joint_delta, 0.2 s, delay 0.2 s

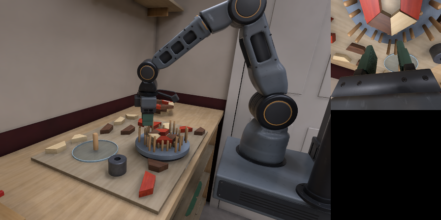R joints -13 18 113 -11 47 -13, 469 71 132, 6 -12 -99, -55 83 -14, 43. Torso joints 526. Base. Camera 149 664 373, 37 -88 -29, -91 -40 7

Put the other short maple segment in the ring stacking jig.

R520578383602491766500 B500500500
